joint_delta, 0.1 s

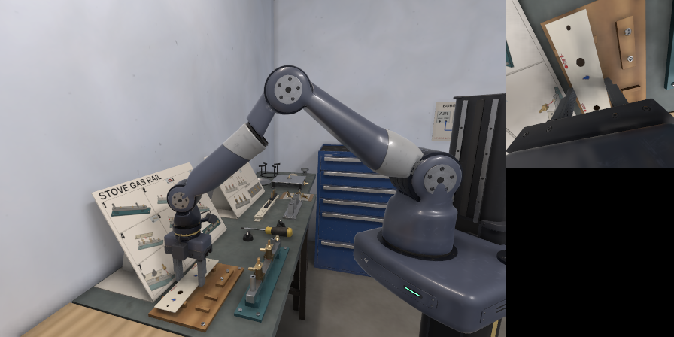R joints 24 64 65 0 50 -73, 571 -222 29, 1 0 -100, -76 65 -1, 56. Torso joints 546. Base. Camera 631 390 438, -36 -91 -20, -93 37 -2

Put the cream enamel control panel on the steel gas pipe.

R500498501500502500494 B500500500
